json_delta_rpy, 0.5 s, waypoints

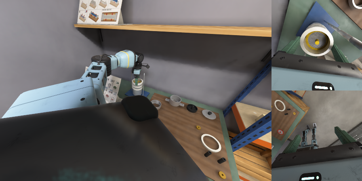R 431 -259 483, 0 -1 -100, 0 -100 1, 110. L 403 699 166, 0 0 -100, -58 -82 0, 99. Base. Head 64 38. Camera 84 78 600, 34 71 -62, 90 -44 0

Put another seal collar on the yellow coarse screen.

{"left": {"position": {"x": 0.0, "y": -0.1, "z": -1.2}, "rotation": {"roll": -0.1, "pitch": 0.1, "yaw": 0.0}, "grip": 1.00}, "base": {"forward": 0.2, "left": 0.0, "turn_left": 0.0}, "head": {"pan": -0.1, "tilt": 0.0}}
